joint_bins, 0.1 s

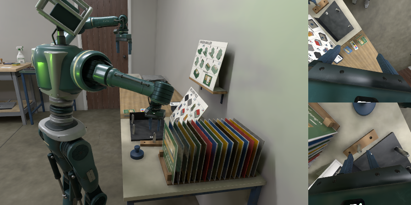R joints 62 70 -88 114 -109 72 -152, 369 -319 115, -1 0 -100, -33 94 0, 40. L joints 131 15 -113 66 -50 97 -134, 503 89 515, 0 0 -100, 0 100 0, 110. Torso joints 504. Base. Camera -432 -952 651, 73 59 -34, 64 -77 4

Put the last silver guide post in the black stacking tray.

124 125 126 123 124 123 128 93 128 128 128 128 128 128 128 255 128 128 128 128
